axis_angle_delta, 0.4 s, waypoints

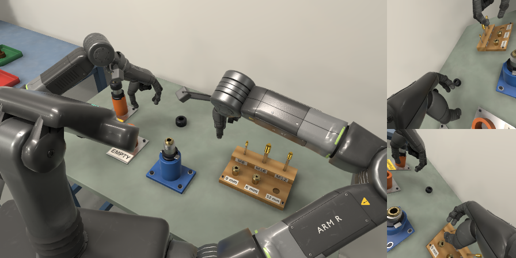R 458 -212 192, 0 0 -100, 100 1 0, 23, tips 15 28 124, 24 65 125, 6 65 125, -10 39 64, -22 39 58. L 588 30 157, -1 0 -100, -56 83 1, 48, tips 15 -15 125, 24 -78 126, 6 -78 125, -10 -40 66, -21 -39 59. Camera -98 -203 710, 72 8 -69, 13 -99 2

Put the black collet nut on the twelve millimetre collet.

right position: 3.1 -14.6 -2.1; rotation: 0.46 0.39 -0.79 0.5; thumb: 0.0 0.0 0.0; index: 0.0 -0.1 0.0; middle: 0.0 0.0 0.0; ring: 0.0 0.0 0.1; little: 0.0 0.0 0.1
left position: 8.2 -9.7 -6.7; rotation: -0.12 -0.09 -0.99 3.6; gripper: 4.8; thumb: 0.0 0.0 0.0; index: 0.0 0.0 0.0; middle: 0.0 0.0 0.0; ring: 0.0 0.0 0.0; little: -0.1 -0.1 -0.1
